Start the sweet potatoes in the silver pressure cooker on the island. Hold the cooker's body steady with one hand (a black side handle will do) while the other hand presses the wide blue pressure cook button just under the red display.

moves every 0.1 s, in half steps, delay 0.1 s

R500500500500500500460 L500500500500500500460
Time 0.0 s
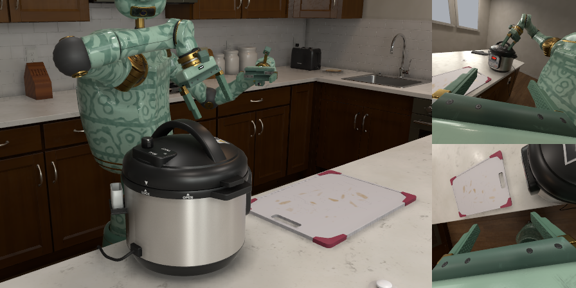C517 R502567569544590495430531435110e418529532 L536563676470506405405503530110e497597755

R489498490504504501460 L496496492500500500460
R470498476510512503460 L491488482500500500460
R451494457516520503460 L487482468500498494460
R438492440520526502460 L484482459502494488460
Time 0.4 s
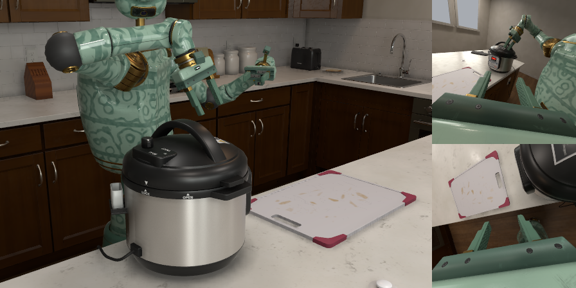C517 R499567566543590497427533440044e413527534 L536561674470507405405503530041e497597754

R431488427523530501469 L484486453503492484470
R431484423523530499500 L485490449503490484500
R436482418521530499500 L488494448501492484500
R441478416522530497500e440514541 L488500448502492482500
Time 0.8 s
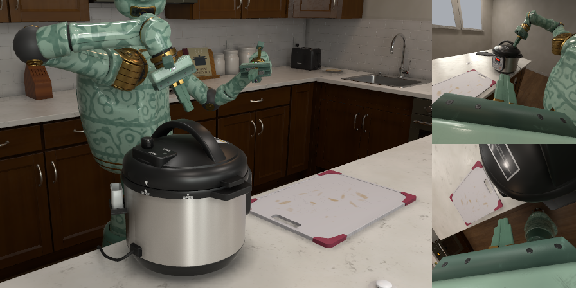C517 R484564550543590503417541463000e391524545 L532559664477511403404513524000e498598750

R445476411521530494500e456516532 L488504446504492482500
R448474407519528494500e469528517 L486506445504492482500
R453472405520526492500e484530505 L486506447504492482500
R460472405520526490500e494528498 L486510447504494482500
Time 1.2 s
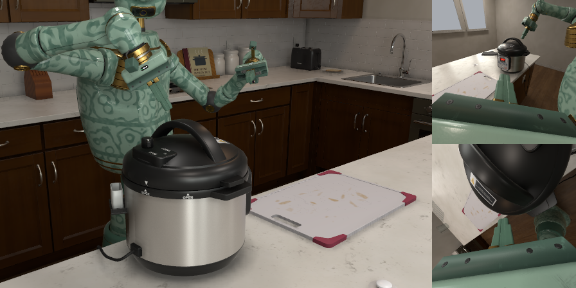C517 R472559531549587507414549488000e380529552 L530560652484516402405525519000e499599745

R465474402519524487500e504536487 L486510447506494481500
R470476400518524485500 L488512448506494481500
R473482396518522483500 L483512448504496482500
R473490395518520483500 L483512450504496482500e502506469
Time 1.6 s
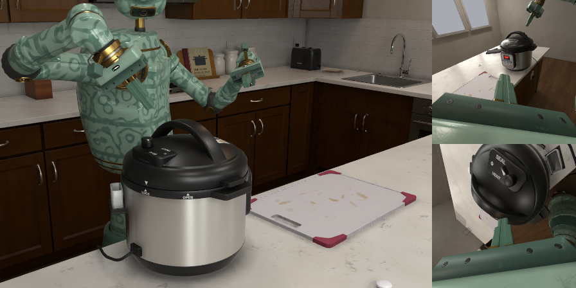C517 R464554508561579511421560513000e381536549 L526562640491521403409538516000e501599739

R477504396517520480500e531536468 L481510450506496483500e502504467
R480524401518518478500e537554464 L479508449506496483500
R480546412518516476500e538574468 L478506453506498483500
R479566428519514475500e535588476 L479504462505498485500
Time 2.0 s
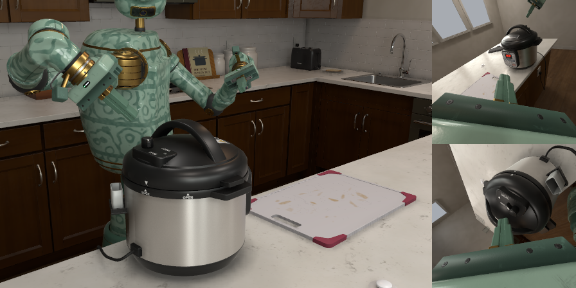C517 R459557490573568513432567529000e386542544 L522564630496525403414548515000e501599733

R479578447521512473500e537596485 L480500470504498487500
R481586462521510473500e535594495 L484498478501500490500
R481584475519508475500e536588499 L490498486500500494500
R483574486518506476500e535572501 L496498494
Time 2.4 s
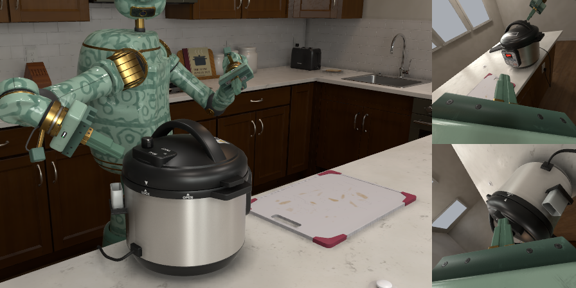C517 R454574479586549515450573545000e393561541 L519564624499527404418555516000e502598729

R485560493514504482500e532552498
R489544496511502487500e528534499
R492526498507502492500e519522500
hold
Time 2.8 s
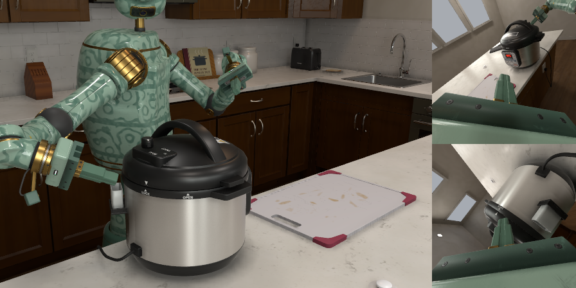C517 R451586478592536518461575554000e400573541 L518564624500527404418556516000e502598728

hold
hold
hold
hold
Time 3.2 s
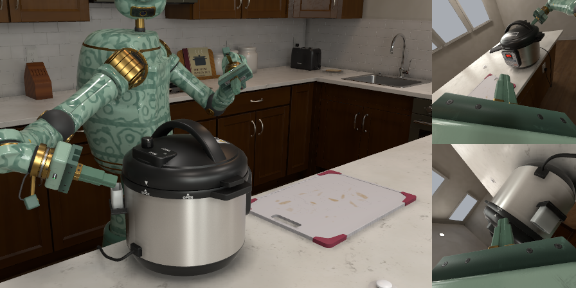C517 R451587478592535517461574555000e401575541 L518564624500527404418555516000e502598728

hold
R497498501
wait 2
R500498500
R500500500
R502508501e502506501 L502508501e510496514
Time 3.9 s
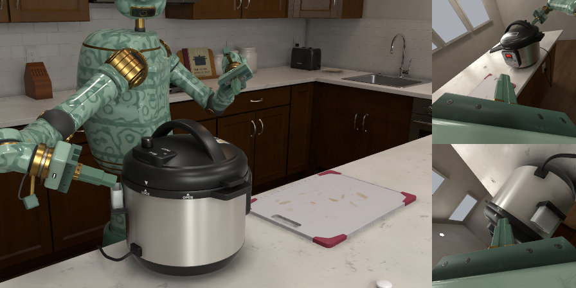C517 R451586478592535517461574554000e401574541 L518564624500527404418555516000e502598728

R502520501e502520501 L502522501e520500523
R500534500e502532501 L502538501502500501500e525514525
R500546500e504542501 L501548503e522526522
R500556500e508546501 L502556501e518534523
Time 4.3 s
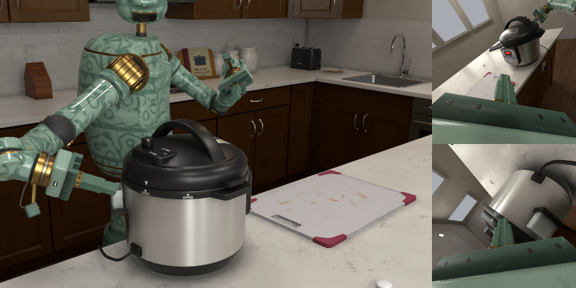C517 R451592478592535517461574554000e402578540 L519570624500528404418555516000e506599732

R499554502e508544501 L500554500e515536520
R499544502e506540500 L499542502499500502500e515534511
R500538500e506536500 L499536502e516534507
R500540500e506538500 L500542500e515536507
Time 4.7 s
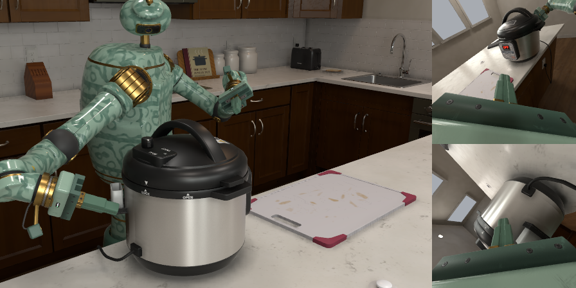C517 R451603478592535517461574554000e403587541 L519581624499527404418555516000e509606736

R500542500e508540501 L500544500e515536507
R500540500e508538501 L500538500e516536507
R499538502e509538499 L499538502e517536506
R497538501e509538499 L499540502e517536506
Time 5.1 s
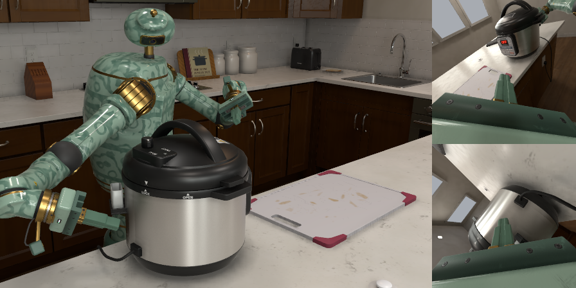C517 R451612478592535517461574554000e405595541 L519590624499527404418554516000e512614737

R498540499e511540499 L497540501e519534506
R498534499e511540497 L498532499e522532503
R499522502e509532499 L498520499499500497500e523522501
R499508502 L497506501e514506502
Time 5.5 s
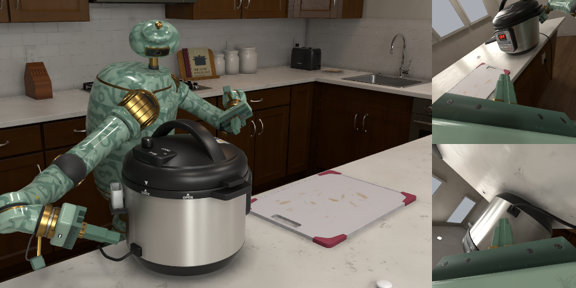C517 R451619478592535517461574554000e407604540 L519597624499527404418555516000e516621738

hold
hold
hold
hold
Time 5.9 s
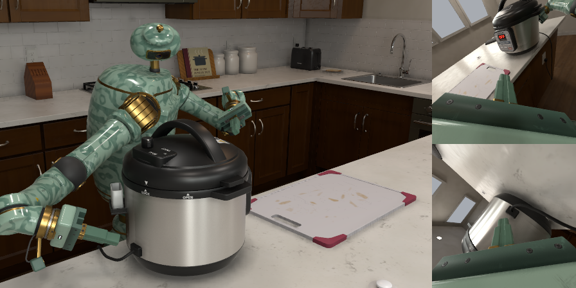C517 R451620478592535517461574554000e407606540 L518598624500527404418556516000e518622738

R515500507
R529500514e507536511
R532502517
R529500514501500498500 L500500500
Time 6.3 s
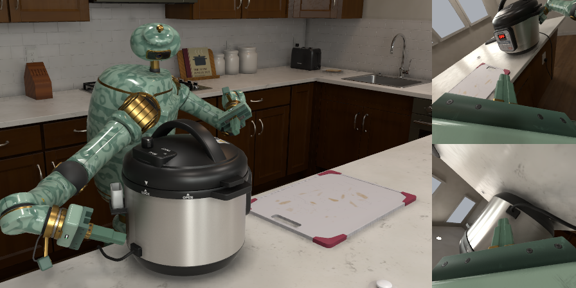C517 R455620480592535517461574554000e407609542 L518598624500527404418555516000e518622738

R521498513
R515494513
R511492512
R511490512
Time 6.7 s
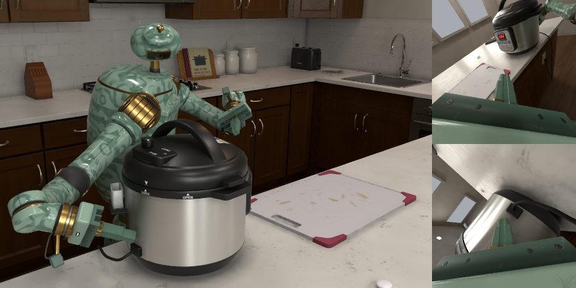C517 R458620482592535517462574555000e408614544 L518598624500527404418555516000e518622738

R515488511498498499500
R523486512498496499500
R530488512
R534488511500494500500
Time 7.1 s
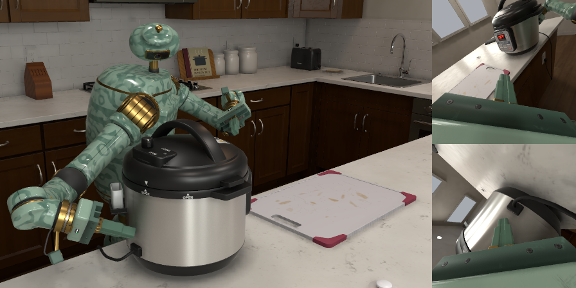C517 R458618482592534517462575555000e406614544 L518598623500527404418556516000e518622738

R540490513
R543492516498494499500
R547494517498494499500
R549494518498492499500
